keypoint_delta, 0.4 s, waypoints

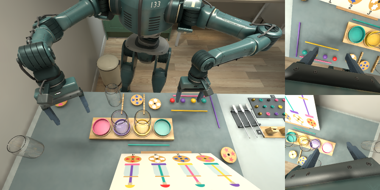R -228 449 203, 14 93 -33, -88 -4 -48, 89. L 221 562 334, 1 98 -18, -100 0 -2, 88. Base. Camera 726, 2 84 53, 100 -2 0

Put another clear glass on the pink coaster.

R362516484502478425471480482 L500500500 B500500500
